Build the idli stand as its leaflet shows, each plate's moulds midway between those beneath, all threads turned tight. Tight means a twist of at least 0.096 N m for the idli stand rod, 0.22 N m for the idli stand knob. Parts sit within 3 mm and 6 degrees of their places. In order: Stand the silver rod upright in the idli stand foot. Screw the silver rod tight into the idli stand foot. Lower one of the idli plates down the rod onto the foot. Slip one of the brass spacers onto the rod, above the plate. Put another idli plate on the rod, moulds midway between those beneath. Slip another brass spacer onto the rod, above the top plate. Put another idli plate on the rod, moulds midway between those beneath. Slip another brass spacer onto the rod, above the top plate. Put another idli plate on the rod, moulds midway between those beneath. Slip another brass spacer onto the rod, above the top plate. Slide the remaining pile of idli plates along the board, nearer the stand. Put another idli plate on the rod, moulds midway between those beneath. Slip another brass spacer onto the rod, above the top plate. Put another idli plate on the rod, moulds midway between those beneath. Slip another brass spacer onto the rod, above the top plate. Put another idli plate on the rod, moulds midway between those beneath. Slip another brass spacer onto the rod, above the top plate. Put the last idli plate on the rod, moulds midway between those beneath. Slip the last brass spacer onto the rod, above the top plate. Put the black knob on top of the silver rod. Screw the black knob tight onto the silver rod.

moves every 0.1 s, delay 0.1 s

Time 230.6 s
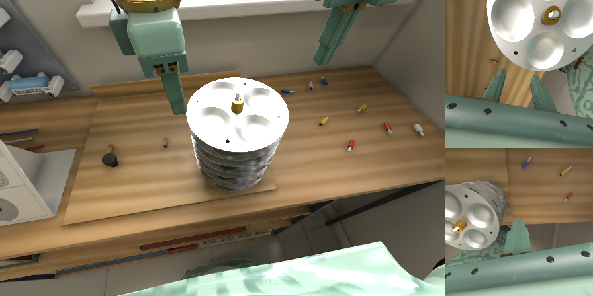C557 R539543318500600499594500534000e605510296 L479552306501600500522500402043e413497281

L455517508500513501500
R500499500 L458524505500513501503
R503497501 L461530501500513501500
R507495502 L462534498500513501500
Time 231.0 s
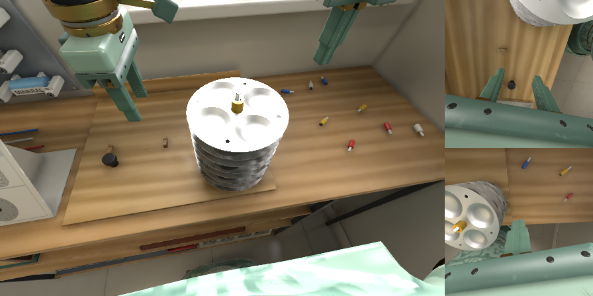C557 R539543319500600499594500534000e605510296 L460561310500600500503500400049e397508277

R512492503 L462536497500513500500
R516490504 L463536497500512500504
R517488505 L463535497500512501500
R517489505 L464534497500512501500
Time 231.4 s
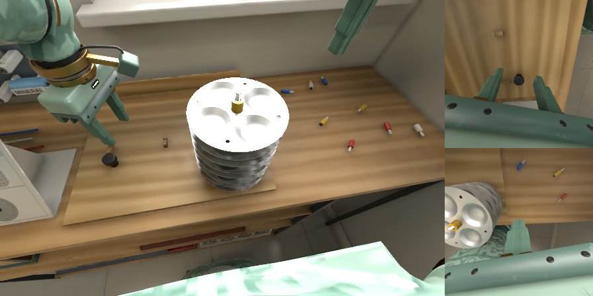C557 R545539320500600499594501534000e608508293 L443577309501600500483500401053e384523271

R513491504 L468531497500511500500
R508494503 L473526497500509500500
R505497501 L480519498500507501500
L488512499500504501503
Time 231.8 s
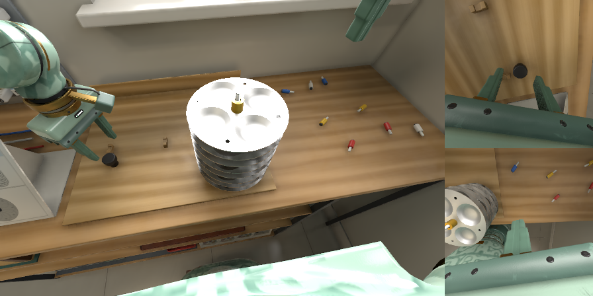C557 R550536322500600499594501534000e610507290 L430590308500600500468500405053e375535262

L494505499
L498501500
hold
hold
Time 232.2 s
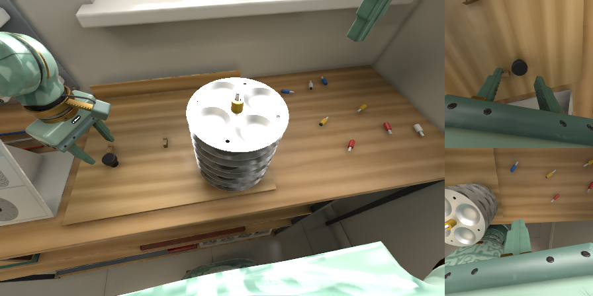C557 R550536322500600499594500534000e610507290 L428592308500600500465500406056e373537260

hold
hold
L500510499500501500494
L500520498
L500524499
